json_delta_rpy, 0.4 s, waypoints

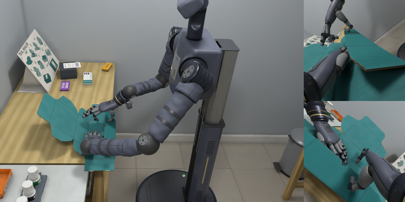R 466 -46 846, 22 5 -97, 95 20 23, 85, tips 16 15 107, 16 78 108, 4 153 102, -18 147 95, -38 123 85. L 498 86 761, 0 -27 -96, 7 96 -27, 30, tips 56 -104 74, 26 -143 97, 4 -154 101, -18 -144 98, -40 -123 85. Base. Camera 396 1326 1880, -11 -83 -54, -99 9 7

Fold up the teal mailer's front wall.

{"right": {"position": {"x": -41.2, "y": -0.5, "z": 24.5}, "rotation": {"roll": 2.7, "pitch": -13.2, "yaw": -0.4}, "grip": 0.88, "thumb": {"thumb_x": -0.5, "thumb_y": 1.5, "thumb_z": -0.3}, "index": {"index_x": -0.1, "index_y": 0.6, "index_z": 0.0}, "middle": {"middle_x": 0.0, "middle_y": 0.2, "middle_z": -0.6}, "ring": {"ring_x": -0.1, "ring_y": 1.1, "ring_z": -1.6}, "little": {"little_x": 0.1, "little_y": 0.0, "little_z": 0.0}}, "left": {"position": {"x": -1.4, "y": 4.3, "z": -12.8}, "rotation": {"roll": 3.7, "pitch": 0.5, "yaw": -0.2}, "grip": 0.15, "thumb": {"thumb_x": 1.1, "thumb_y": 0.5, "thumb_z": -0.1}, "index": {"index_x": 1.2, "index_y": 4.5, "index_z": 4.4}, "middle": {"middle_x": 1.2, "middle_y": 15.9, "middle_z": 14.9}, "ring": {"ring_x": 0.8, "ring_y": 2.5, "ring_z": 2.7}, "little": {"little_x": 0.1, "little_y": 0.7, "little_z": 0.4}}, "base": {"forward": 0.1, "left": 0.0, "turn_left": 0.0}}
